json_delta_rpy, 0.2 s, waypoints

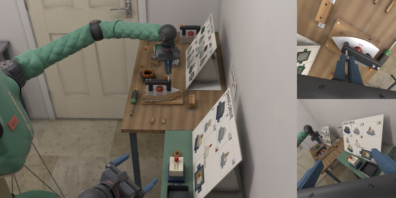R 709 -487 317, 61 76 -22, 71 -65 -27, 110. L 853 298 171, -1 -1 -100, -98 -17 1, 8. Base. Camera 757 -1247 1151, -1 80 -60, 100 -3 -5

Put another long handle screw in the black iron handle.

{"right": {"position": {"x": -0.1, "y": 0.3, "z": 0.2}, "rotation": {"roll": -0.1, "pitch": -0.1, "yaw": 0.0}}, "left": {"position": {"x": -0.1, "y": -0.2, "z": -5.3}, "rotation": {"roll": 0.0, "pitch": -0.2, "yaw": 0.3}, "grip": 0.00}}
